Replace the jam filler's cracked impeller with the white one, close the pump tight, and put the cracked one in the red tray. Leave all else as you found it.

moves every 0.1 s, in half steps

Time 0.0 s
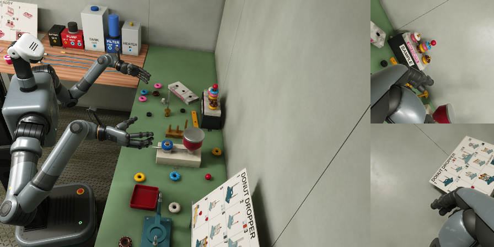C541 R479692455580504560560499420096t517487622i529606624m506607625r482607621e383733382 L461720590545491411415464461096t517513622i529394624m506393625r482393621e355776595

hold
R500496500 L500498500
R500490500e500490500 L500490500e500490500
R500480500e498480501 L500480500e500480500
R500472500e498472501 L500472500e499470498
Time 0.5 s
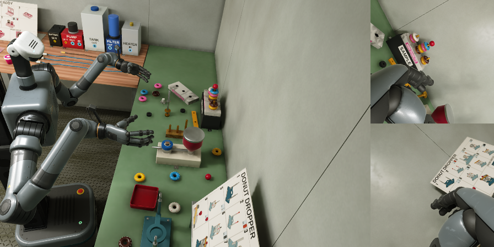C541 R479689455580504560560499420096t517487622i529606624m506607625r482607621e383731382 L461716590545491411415465461096t517513622i529394624m506393625r482393621e356774595

R498464501e498464501 L500464500e499464498
R498456501e500456500 L500456500e501458502
R500450500e504454499 L498450501e504456505
R500450500e504456500 L498450501e504456505
R500454500e502458499 L500454500e503458501
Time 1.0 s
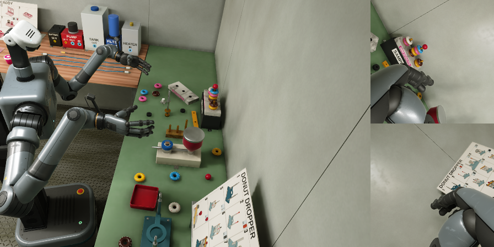C541 R479676455580504560560499420096t517487622i529606624m506607625r482607621e384720382 L461704590545491411415464461096t517513622i529394624m506393625r482393621e356762595

R500458500e500458500 L500458500e500458500
R500458500e500458500 L500458500e500458500
R500458500e500458500 L500458500e500458500
R500462500e498460501 L500460500e499460498
R500460500e498460501 L500460500e500460500
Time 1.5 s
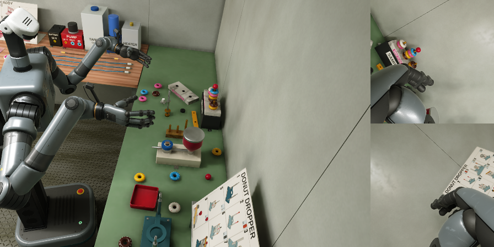C541 R479665455580504560560499420096t517487622i529606624m506607625r482607621e384708382 L461692590545491411415464461096t517513622i529394624m506393625r482393621e356751595

R500460500e498460501 L500462500e498460501
R500458500e500458500 L500458500e500458500
R500458500e500458500 L500456500e500458500
R500460500e498460501 L500458500e499458498
R500456500e500458500 L500458500e500458500
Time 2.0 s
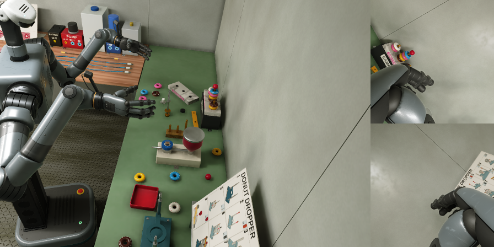C541 R479653455580504560560499420096t517487622i529606624m506607625r482607621e384696382 L462681590545491411415464461096t517513622i529394624m506393625r482393621e356739595

R500458500e500458500 L500460500e498460501
R500460500e498460501 L500460500e500460500
R500462500e498460501 L500460500e499460498
R498458501e498458501 L500458500e500458500
R497458499e500458500 L497458499e500458500
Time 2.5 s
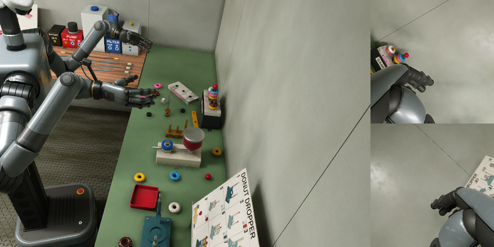C541 R479642455580504560560499420096t517487622i529606624m506607625r482607621e384685382 L462669590545491411415464461096t517513622i529394624m506393625r482393621e356728595

R499460498e500460500 L498460501e500460500
R500460500e500462500 L500460500e500460500
R500458500e500460500 L500460500e500458500
R500462500e498460501 L500462500e497460499
R500470500e494464500 L500468500e496462495
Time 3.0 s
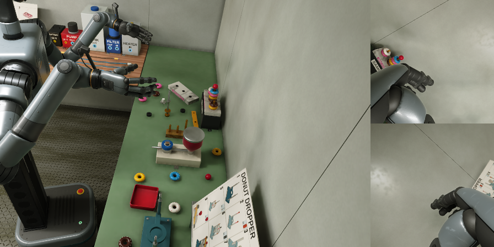C541 R479631455580504560560499420096t517487622i529606624m506607625r482607621e384674382 L461659590545491411415464461096t517513622i529394624m506393625r482393621e356717595

R500478500e494474500 L500478500e496472495
R500486500e498486501 L500488500e497484497
Le500496500
hold
hold
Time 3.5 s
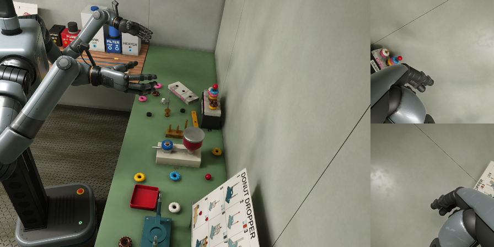C541 R479629455580504560560499420096t517487622i529606624m506607625r482607621e383670382 L462657590545491411415464461096t517513622i529394624m506393625r482393621e355713594

hold
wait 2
Lr501507501
R500500500 Lr503532498
Lr505561475
Lr504556450
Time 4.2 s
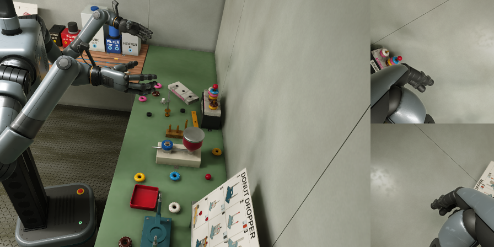C541 R479629455580504560560499420096t517487622i529606624m506607625r482607621e383670382 L462657590545491411415464461096t517513622i529394624m506393625r485430617e355713595

Lr502531454
hold
Lr500501492
Lr500499495
hold
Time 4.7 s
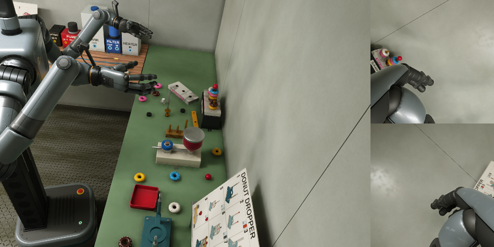C541 R479629455580504560560499420096t517487622i529606624m506607625r482607621e383670382 L461657590545491411415464461096t517513622i529394624m506393625r487461569e355713595

L499502498506500498500
L499508496515502494500e490496512
L499516496525502493500e480490522
L498524494535504491500e474486529
L497532492546506487500e468480535
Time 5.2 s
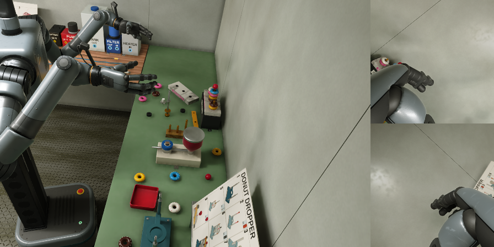C541 R479629455580504560560499420096t517487622i529606624m506607625r482607621e383670382 L461659589544501410413474457096t517513622i529394623m506393625r487460567e352711599

L497542492554510484500e462474542
L495554493562512483500e457466546
L493564494568516483500e453460547
L490574495575520483500e452452548
L485584501577524482500e450444548
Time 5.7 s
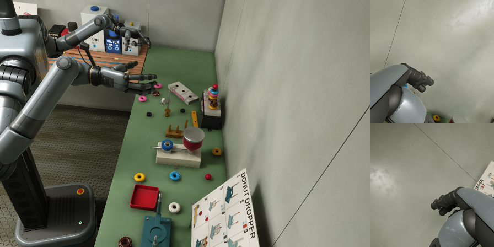C541 R479629455580504560560499420096t517487622i529606624m506607625r482607621e383670382 L459678587536551422407515467096t517513622i529394623m506393625r487460567e340701611

L481590505579528483500e452438548
L476594511579530483500e455432545
L471594515576534487500e461428540
L465594521572536488500e466426534
L463590527569538490500e471426530
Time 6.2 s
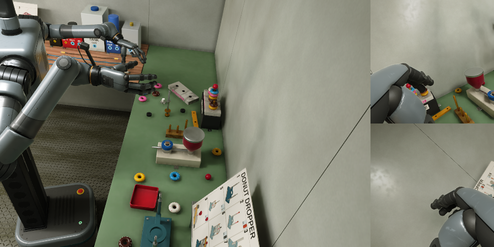C541 R479629455580504560560499420096t517487622i529606624m506607625r482607621e383670382 L452705592529589465408536517096t517513622i529394623m506393625r487460567e328682622

L462582529563538492500e479430525
L460574530557536494500e486432520
L461564527549534495500e488438515
L465554526544532497500e496446512
L470542524535526498500e499456509
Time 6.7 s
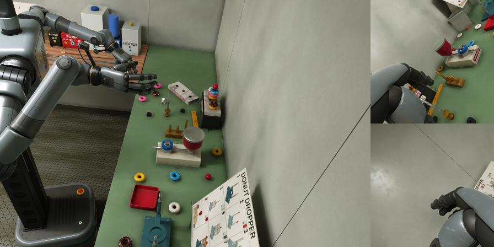C541 R479629455580504560560499420096t517487622i529606624m506607625r482607621e383670382 L442723600529596501422523558096t517513622i529394623m506393625r487460567e324665627

L477530517525520499500e500466506
L483520511517514500500e497478503
L490510508e498490501
L497502503502502499500e500496500
Le504498500
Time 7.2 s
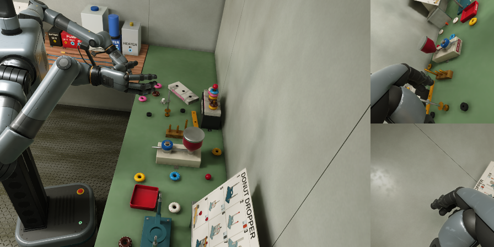C541 R479629455580504560560499420096t517487622i529606624m506607625r482607621e383670382 L437729605531594514432512572096t517513622i529394623m506393625r487460567e324660628

hold
hold
B500500499
L500500500 B501500491
B503500479
L502500499 B505500464
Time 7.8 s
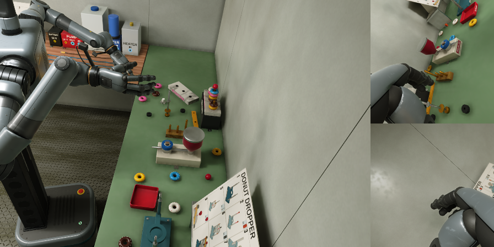C541 R479629453581504558559499419096t517487622i529606624m506607625r482607621e380670381 L439729603532594513433512573096t517513622i529394623m506393625r487460567e328660629

R503502497e495494498 L503500497 B506500452
R502502495e495492498 L505500496 B508500442
Re495494498 B509499434
B510499428
R499500498 L499500498 B510499425
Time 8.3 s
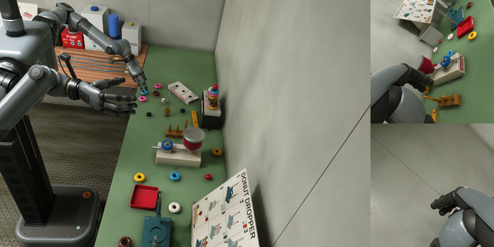C541 R468629422592504538538499408096t517487622i529606624m506607625r482607621e356669376 L466729578534594505452512587096t517513622i529394623m506393625r487460567e361660629

B510499425
B510499426
B509499429
B509499436
B508499445
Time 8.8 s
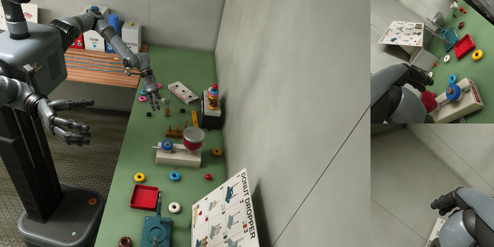C541 R450629394599504514514499401096t517487622i529606623m506607625r482607621e327669377 L486729545534594497475512596096t517513622i529394623m506393625r487460567e400660620

B506499455
R501498504 L499500503 B504500466
B503500480
L498498505 B501500492
R501500504e508510499
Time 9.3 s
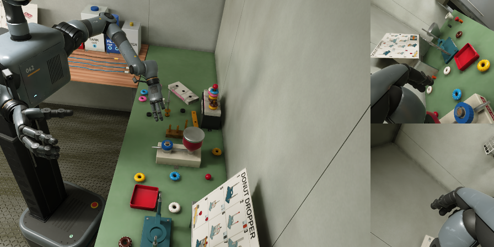C541 R437629381600504500500499400096t517487622i529606623m506607625r482607621e316669380 L493729526533594493488512598096t517513622i529394623m506393625r487460567e415660613

hold
hold
hold
hold
L509510490501502504500t500495502i499505501m500506500
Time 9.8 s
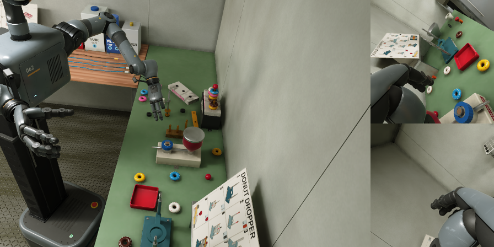C541 R437629381600504500500499400096t517487622i529606623m506607625r482607621e317670380 L492729526533594492488512598096t517513622i529394623m506393625r487460567e415660613

L522524479503504509500t500490502i499510501m500510500
L533538469504508516500t500490503i500504502m500505501r500500498
L540548459505510519500t500497500i500501500m500501500r500500499
L543558454508512523500t500498500i500501500m500501500
L542564457508512523500t500484502i499510501m500510500r500500499
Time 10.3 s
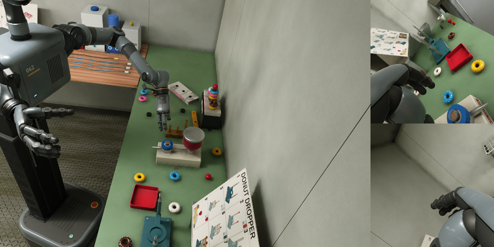C541 R437629381600504500500499400096t517487622i529606623m506607625r482607621e317670380 L501741518518598495494506600086t517504624i528402625m506400625r487460566e429675602

L535566462506510521500t500500499i500501500m500501500r500500501
L527564469507510519500t500495500i500502500m500502500r500499500
L520552480506508515500t500508498i500497499m500497499r500500501
L513540489504506511500t500505499
L507522495m500499500
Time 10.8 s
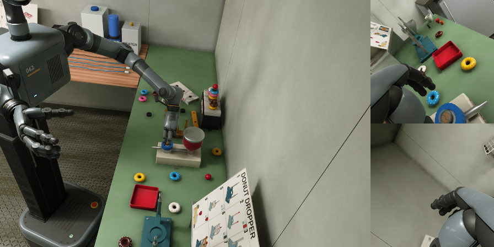C541 R437629381600504500500499400096t517487622i529606623m506607625r482607621e317670380 L507756511501600500502500600081t517501624i528404625m506403624r487460567e441686584

L502506499501500502500
hold
hold
hold
L500500500
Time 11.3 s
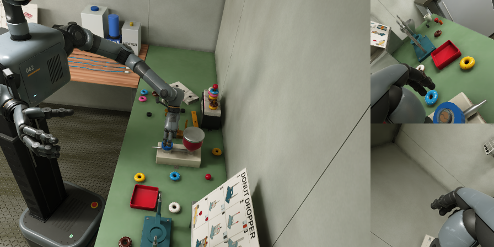C541 R437629381600504500500499400096t517487622i529606623m506607625r482607621e317670380 L507757511500600500502500600083t517503623i528404625m506403625r487460567e442686584

L500510500500508500500t500494500i499505500m500505500
L501524502500524500500
L500534500500532500500i500505500m500505500
L499538498500530500500t500496500m500502500
L500538500500522500500t500499500m500502500
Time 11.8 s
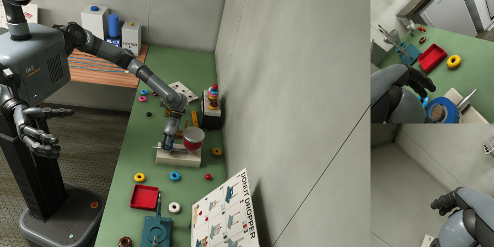C541 R437629381600504500500499400096t517487622i529606623m506607625r482607621e317670380 L507765511500600500524500597070t517496624i528410625m506409625r487460567e445688577

L500538500m500501500
L500528500t500501500
hold
hold
Lt500497500i500503500m500503500
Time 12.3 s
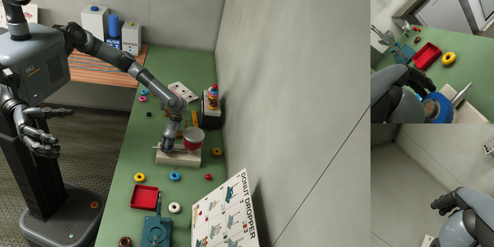C541 R437629381600504500500499400096t517487622i529606623m506607625r482607621e317670380 L507770511500600500526500597070t517496624i528410625m506410625r487460567e445690573

Lt500491500i499509500m500508500
Lt500488500i499512500m500512500
Lt500489500i499511500m500512500
Lt500492500i500503500m500503499r500500499
Lt501477497i499509499m500508498r500500497
L501500502t503462491i499516498m500515496
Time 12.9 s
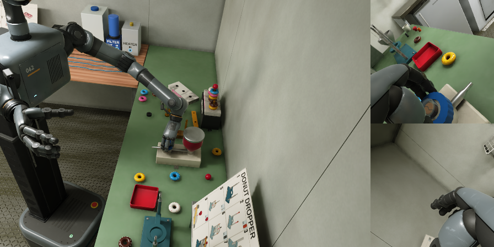C541 R437629381600504500500499400096t517487622i529606623m506607625r482607621e317670380 L507770511500600500526500597052t517488624i527419625m506419625r487460566e445690573

L500500500500502500500t503461489i499518497m500517495r500500497
Lt504459488i498522496m500521494r500500497
Lr500500497
Lr500500497
Lt504461489m500520495r500500497
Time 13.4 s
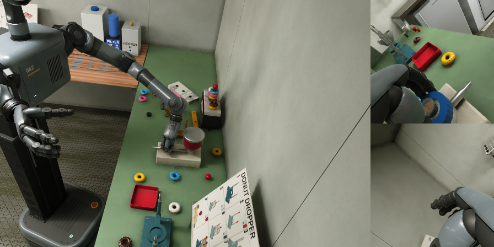C541 R437629381600504500501499400096t517487622i529606623m506607625r482607621e317670380 L507770511500600500526500596050t517486624i527419625m506419625r487460561e445690573

Lt504464490i498520496m500519495
L500500500500496500500t503468492i499518497m500516496r500499498
L500500500500484500500t503470493i499516497m500515496r500499498
L501500502500464500500t503471494i499515498
L501502502500436500500t503471494m500514497r500499499
